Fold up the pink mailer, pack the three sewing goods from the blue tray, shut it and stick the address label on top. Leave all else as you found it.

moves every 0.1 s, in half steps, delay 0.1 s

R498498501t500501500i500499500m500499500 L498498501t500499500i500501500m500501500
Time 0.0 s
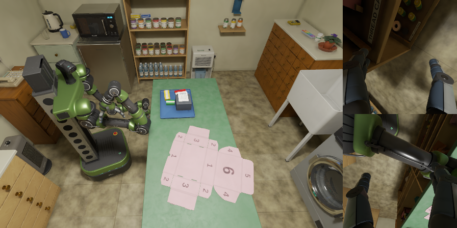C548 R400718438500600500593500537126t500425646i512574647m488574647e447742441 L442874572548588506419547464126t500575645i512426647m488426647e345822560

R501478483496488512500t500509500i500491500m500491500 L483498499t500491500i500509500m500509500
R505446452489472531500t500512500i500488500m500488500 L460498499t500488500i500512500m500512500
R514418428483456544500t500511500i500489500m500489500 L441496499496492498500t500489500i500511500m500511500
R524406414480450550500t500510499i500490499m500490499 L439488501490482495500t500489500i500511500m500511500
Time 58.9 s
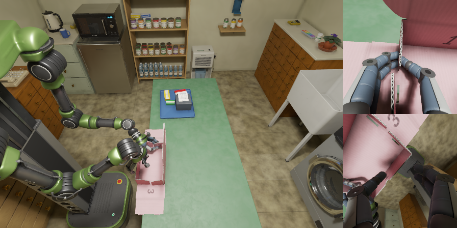C548 R451726355485599495433487427057t500463645i512536646m488538647e372705321 L472752404576565499499500400000t500505644i512492645m488492648e345706428

R507488436528480469500t500496500i500502500
R508488438528480469500i500506501m500505501
R508488438525480468500
R508490438525480468500
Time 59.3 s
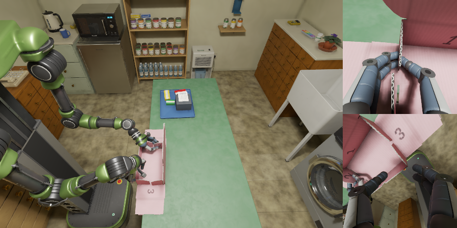C548 R453723344503599511442511420056t500463645i512536646m488536647e362706317 L472752404576565499499500400000t500505644i512492645m488492648e345706428

R508490438526480470500
R508490438526480470500
R508494438526480470500
R506502437525480472500
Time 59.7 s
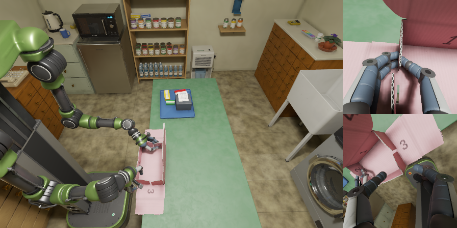C548 R454721334519594528456534417057t500462645i512537647m488537647e356706317 L472752404576565499499500400000t500505644i512492645m488492648e345706428

R501522433523480476500
R494546430521480480500
R488570425518480484500
R485588420518480487500
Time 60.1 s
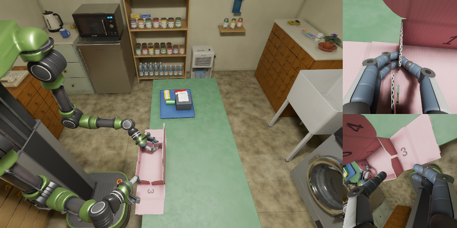C548 R454725323528586543471550419057t500462645i512537647m488537647e357706317 L472752404576565499499500400000t500505644i512492645m488492648e345706428

R485600424512484490500
R492608434
R496608455
R500602474
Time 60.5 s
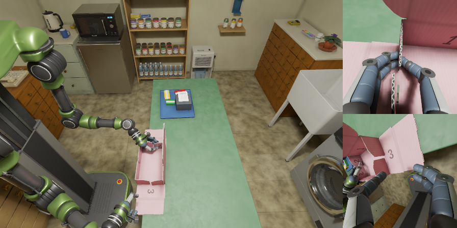C548 R451742310529580552482558421057t500462645i512537647m488537647e361706315 L472752404576565499499500400000t500505644i512492645m488492648e345706428

R501582494
R503560512
R504536533
R504518552
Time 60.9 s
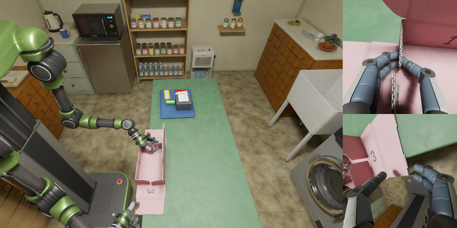C548 R451756310529581552482558420057t500462645i512537647m488537647e362706314 L472752404576565499499500400000t500505644i512492645m488492648e345706428

R507484552
R513446539
R525420525
R534410521
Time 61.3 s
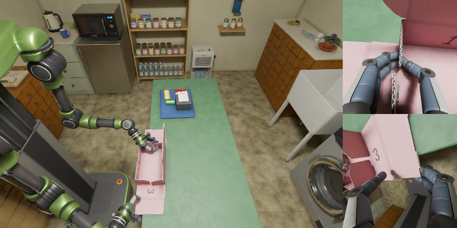C548 R452751317529581551481557420058t500462645i512537647m488537647e359706316 L472752404576565499499500400000t500505644i512492645m488492648e345706428

R545412526
R552416534
R553420543
R550422549m500498500
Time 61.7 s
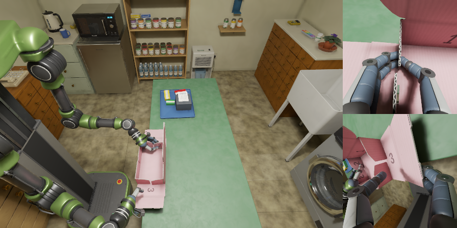C548 R459736321529581551481557420059t500462645i512537647m488539647e363706314 L472752405576564499499500400000t500505644i512491645m488493647e345706428

R540428560498500501500 L503526498
R530436571492500503500
R519448580488500503500m500496499
R511460585486498504500
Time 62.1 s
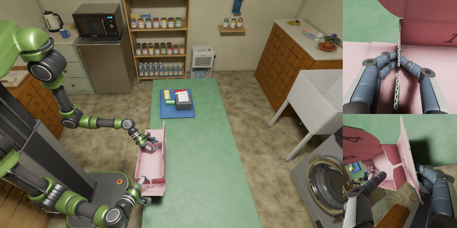C548 R465724332528583549481554418059t500462645i512537647m488539647e366706314 L472752405576565499499500400000t500505644i512491645m488493648e345706428

R505472584486496504500m500495499
R504480582486494504500
R503488562489494502500
R503494536494496501500
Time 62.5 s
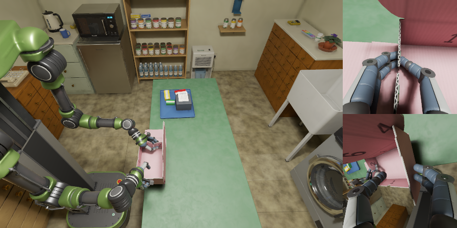C548 R466719345525587542482547413058t500462645i512537647m488537646e368706316 L472752404576565499499500400000t500505644i512491645m488492648e345706428

R501500513m500497500
hold
hold
R505504527
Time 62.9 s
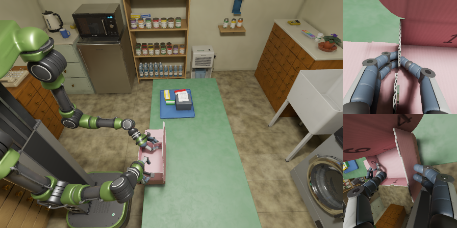C548 R466719348524588541483545412058t500462645i512537647m488537646e369706316 L472752404576565499499500400000t500505644i512491645m488492648e345706428

R507508557500498500500
R507518576
R506530577
R503546569m500496500
